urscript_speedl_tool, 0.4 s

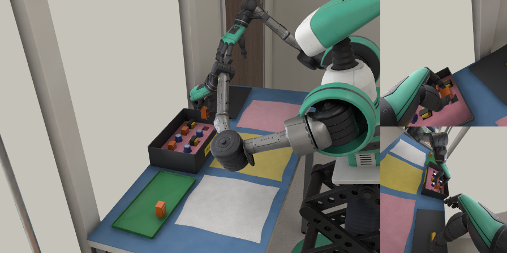R 129 627 1628, 0 100 0, -74 0 -68, 96, tips 15 -12 123, 21 106 124, 4 106 125, -13 107 122, -28 104 102. L -7 737 1440, 8 97 21, 91 1 -41, 8, tips 15 -30 124, 15 -61 125, 7 -45 63, -10 -42 56, -22 -41 51. Base. Camera 849, -4 49 87, 100 8 0

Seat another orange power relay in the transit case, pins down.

speedl(in_tool([0.000, 0.000, 0.000, 0.00, 0.00, 0.00]), a=5) # right
rq_move(0) # right
set_thumb([0.000, 0.000, 0.000]) # right
set_index([0.000, 0.000, 0.000]) # right
set_middle([0.000, 0.000, 0.000]) # right
set_ring([0.000, 0.000, 0.000]) # right
set_little([0.000, 0.000, 0.000]) # right
speedl(in_tool([-0.014, -0.003, 0.073, 0.00, -0.01, 0.00]), a=5) # left
rq_move(255) # left
set_thumb([0.000, 0.000, 0.000]) # left
set_index([0.000, 0.000, 0.000]) # left
set_middle([0.000, 0.000, 0.000]) # left
set_ring([0.000, 0.000, 0.000]) # left
set_little([0.000, 0.000, 0.000]) # left
set_base([0.000, 0.000, 0.000])
